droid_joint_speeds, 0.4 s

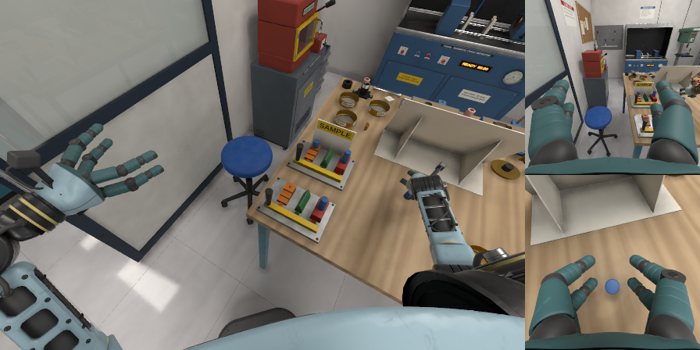R joints -1 30 22 65 -4 -40 137, 414 -685 73, 36 -62 -69, -87 -50 -1, 45, tips 19 -31 131, 19 31 131, -19 30 131, -19 -31 131. L joints -5 -8 20 143 -116 78 -134, 447 157 451, 73 -68 -7, -68 -73 -3, 112, tips 19 66 131, 19 -66 131, -19 -66 131, -19 66 131. Torso joints 908. Base. Camera 123 -19 749, 57 -14 -81, -24 -97 0

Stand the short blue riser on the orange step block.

[0.06, -0.03, -0.03, -0.16, -0.07, 0.12, 0.02, 0.61, 0.000, 0.003, 0.000, 0.000, -0.003, 0.000, 0.000, -0.003, 0.000, 0.000, 0.003, 0.000, 0.00, 0.00, 0.00, 0.00, 0.00, 0.00, 0.00, 0.00, 0.000, 0.000, 0.000, 0.000, 0.000, 0.000, 0.000, 0.000, 0.000, 0.000, 0.000, 0.000, 0.000, 0.000, 0.000, 0.000]
